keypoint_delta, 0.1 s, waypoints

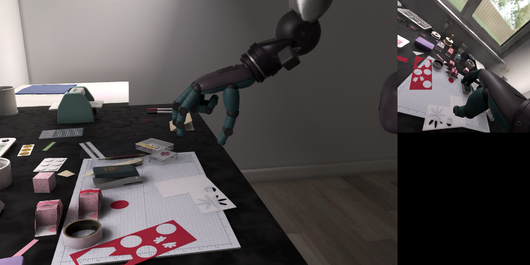R 6 202 647, -25 97 1, -97 -25 -1, 60, tips 15 11 125, 24 86 126, 6 86 125, -10 40 65, -21 39 59. Camera 344, 0 30 95, 100 0 0

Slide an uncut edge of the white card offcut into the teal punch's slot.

R498532512519499503505505490t499495499i500502499m500502500r500500501l500500501
